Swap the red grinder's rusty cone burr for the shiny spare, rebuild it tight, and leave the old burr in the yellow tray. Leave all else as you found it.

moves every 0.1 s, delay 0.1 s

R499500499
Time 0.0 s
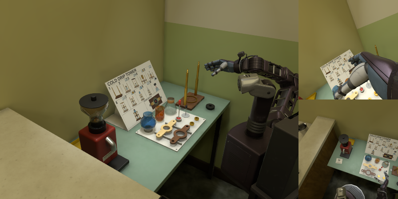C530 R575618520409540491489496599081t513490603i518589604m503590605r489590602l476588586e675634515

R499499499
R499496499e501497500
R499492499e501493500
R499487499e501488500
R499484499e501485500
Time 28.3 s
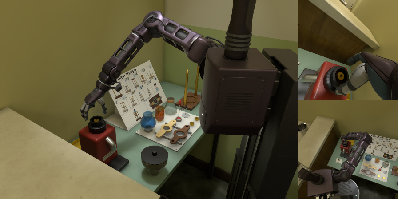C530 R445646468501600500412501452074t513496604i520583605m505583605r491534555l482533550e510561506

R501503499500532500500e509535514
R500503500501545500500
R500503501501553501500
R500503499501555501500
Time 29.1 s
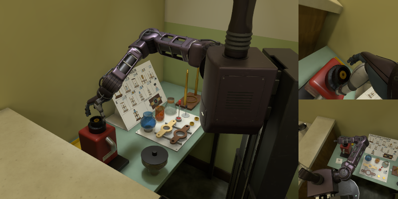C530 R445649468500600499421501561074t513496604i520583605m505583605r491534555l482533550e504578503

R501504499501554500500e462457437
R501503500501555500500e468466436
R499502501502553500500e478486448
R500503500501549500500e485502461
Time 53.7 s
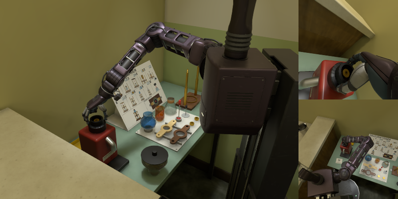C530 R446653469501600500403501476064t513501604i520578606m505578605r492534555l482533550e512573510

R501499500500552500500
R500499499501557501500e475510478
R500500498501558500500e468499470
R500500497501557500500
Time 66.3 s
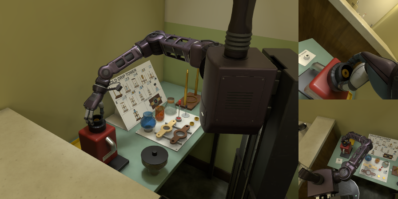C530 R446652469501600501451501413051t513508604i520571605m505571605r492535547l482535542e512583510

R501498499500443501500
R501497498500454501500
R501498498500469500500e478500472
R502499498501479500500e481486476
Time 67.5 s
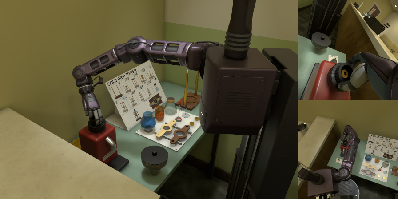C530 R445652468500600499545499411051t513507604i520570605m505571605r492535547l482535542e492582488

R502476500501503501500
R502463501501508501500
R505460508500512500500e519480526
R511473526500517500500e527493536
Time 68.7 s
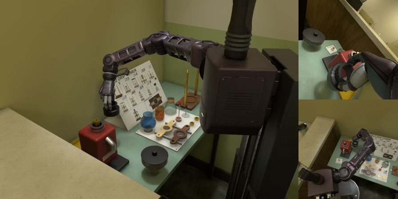C530 R458655501501600500478500402051t513507604i520570605m505571605r492536547l482535542e519584515

R505558513500527500500e512537499
R502560505500525501500e509541494
R501560500500524501500e506543489
R501556498501520501500e503543485
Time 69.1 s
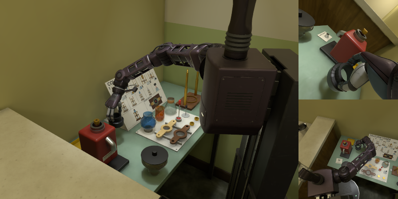C530 R460678508501600500444500417051t513507604i520570605m505571605r492536547l482535542e525598515

R501549497501516500500e500539482
R500538497500512500500e499533482
R500527497500508501500e498524484
R500518498500505501500
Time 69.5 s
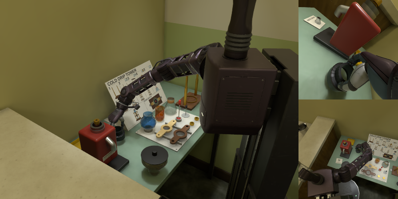C530 R461698508501600500426501433051t513507604i520570605m505571605r492536547l482535542e525614508

R500512498501503500500
R500505498
hold
R501499499
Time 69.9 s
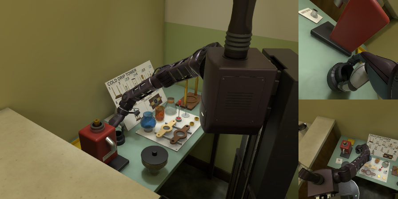C530 R461704508501600500423501437051t513507604i520570605m505571605r492536547l482535542e524618504

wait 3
Rt502525496i498488499m501489498
hold
R500499498
hold
hold
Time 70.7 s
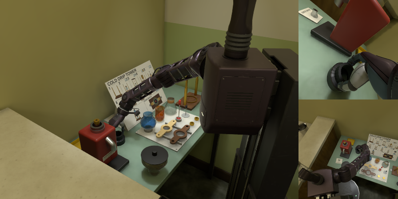C530 R461704508501600500423501437051t514507604i520570605m506571605r492536547l482535542e524618504

hold
R500500499t501517498i499492499m500493499
R500500499500499500500t500504500i500498500m500498500
Rt500498500i500502500m500502500
R501498499500500500500t500497500i500504500m500504500
R501490499t500494500i500507500m500507500r500500501l500500501
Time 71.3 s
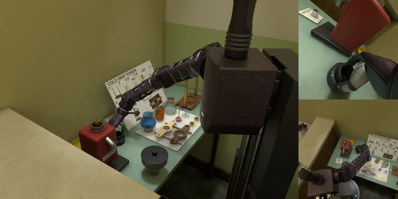C530 R460704508501600500423500436054t514505604i520571605m505572605r492536547l482535542e523619504

R500480500500501500500t499490500i500510500m500509500r500499504l500499503
R500467500500504500500t499493500i500507500r500499503l501497503
R500455499500507500500t499497500i500503500r500498505l500499503
R501444498500511500500t500501500r500500503l501498503
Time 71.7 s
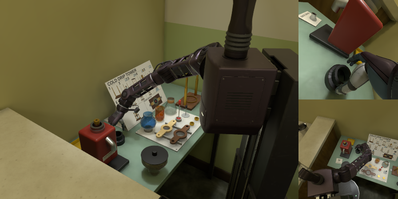C530 R460698508501600500422500438072t513496605i520581605m506581606r492535550l482534545e527613510

R500438496500515500500r500500503
R498437491500518500500r500500502l501499502e516448521
R496439483499519500500e510453514
R493447474499518500500r500500502e507466508
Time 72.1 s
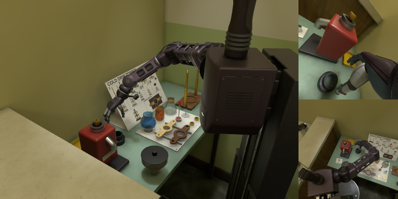C530 R460675507500600501411501454072t513497605i520582605m506582605r492534554l482532548e534594520

R489454468499518500500l500500501e502480503
R485461461500518500500r500500501e491488498
R481465453500519500500l500501501e480493493
R479471447500518500500
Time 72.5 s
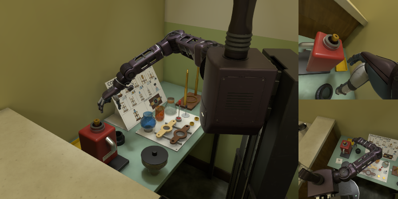C530 R456656496500600500403500476072t513497605i520582605m506582605r492534555l482532549e535583522

R479476447500516500500
R482484454500512500500
R487493465
R493500478499503500500
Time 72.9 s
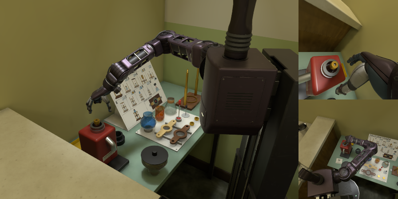C530 R448646476500600501400500497072t513497605i520582605m505582605r492534555l482533550e522583517

R497501490
hold
hold
hold
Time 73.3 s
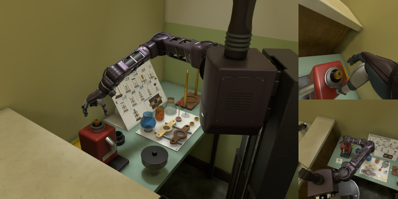C530 R445646471501600500400501500072t513497605i520582605m506582605r492534555l482533550e518584514

R501508496
R501517493
R501524493
R500525495
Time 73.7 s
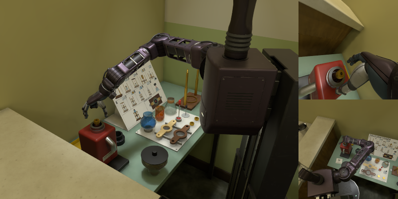C530 R445649470501600500400501500072t513497605i520582605m506582605r492534555l482533550e517585513

R501521497
R501514498e497504497
R501507499
R500502499
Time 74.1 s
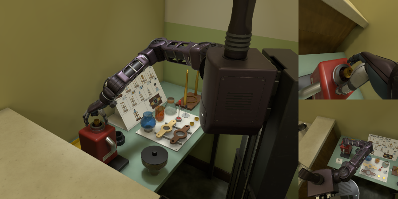C530 R445658468501600500400501500072t513497605i520582605m506582605r492534555l482533550e515589512

hold
hold
hold
Rt500505500i500496500m500495500
hold
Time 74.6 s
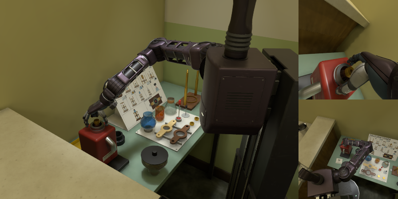C530 R445658468501600500400501500072t513497605i520582605m506582605r492534555l482533550e515589511

Rt500504500i500496500m500495500
Rt500504500i500496500m500495500
Rt500504500i500496500m500495500
Rt500504500i500496500m500495500
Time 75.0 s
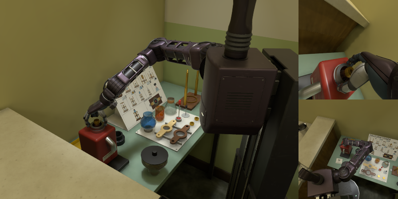C530 R445658468501600500400501500059t513503605i520576605m505575605r492534555l482533550e515589511

Rt500499500i500496500m500495500
Ri500496500m500500499
Ri500496500
Rt500501500i500501500m500499500
Rt500510500i500496500m500495500r500500499
Rt500519499i499492499m500490499r500500497l500500498
Rt501524498i499488499m500488498
Rl501500498
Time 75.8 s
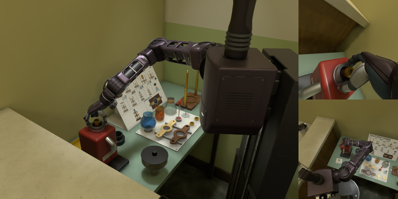C530 R445658468501600500400501500054t513505605i520571605m505572605r492534554l482533549e515589511

Rt501524497i499488499m499487498r500500498l501500498
R501498499r500500498
R501494499r500500498l500500498
R501488499
R501481499r499500498l500500498
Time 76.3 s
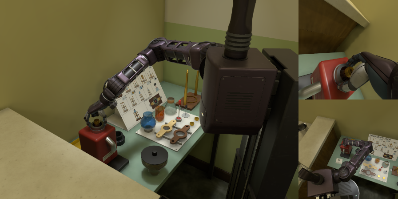C530 R445658468501600500400501500053t513505605i520570605m505571605r492534551l483533546e515589511

R501475499
R501471499i499488499r500500498l500501498
R500471498
R501479499
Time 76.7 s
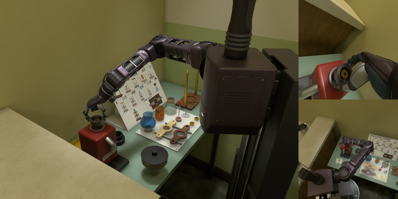C530 R445650469500600500400500500053t513505605i520570605m505571605r492534549l482533544e516585513

R501489499r500501499l500501499
hold
hold
R507492503
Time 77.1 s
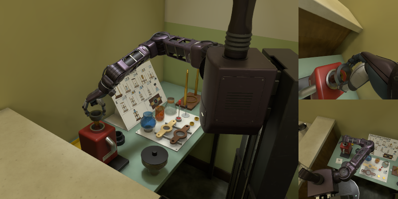C530 R445644469501600500400501500053t513505605i520570605m505571605r492535547l482535543e517583513

R517488509t500524497m501487497r499501499
R531494518500502500500
R542507525500503500500
R549519530501503500500
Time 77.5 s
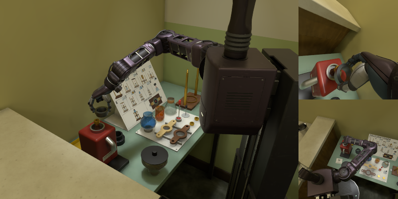C530 R453643474500600500400500502053t513505605i520570605m506571605r491536547l482535543e523582517

R550525531501503500500
R551528530500504500500
R549530529500504500500
R545536527500504499500
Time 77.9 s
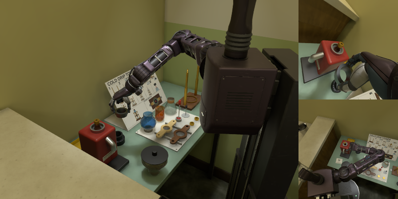C530 R473653486500600500400500506053t513505605i520570605m506571605r491536547l482535543e543584524

R540544524500505499500
R531552518500505499500
R522557512500504500500
R512562507500504500500e477523494
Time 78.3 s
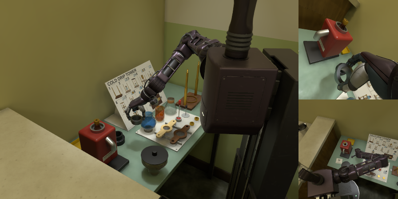C530 R488671495500600500401500513053t512505605i520570605m506571605r491536547l482535543e554586526

R505562503501504500500e470530490
R501558500501503500500e471534487
R501553499500503500500e478536485
R500540499t502524497m499487497e485528487
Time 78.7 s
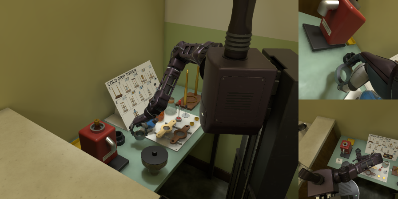C530 R490696496501600500401501517053t512505605i520570605m506571605r491536547l482535543e543597522

R500529499
R500518499501501500500
R500512499
R500506499
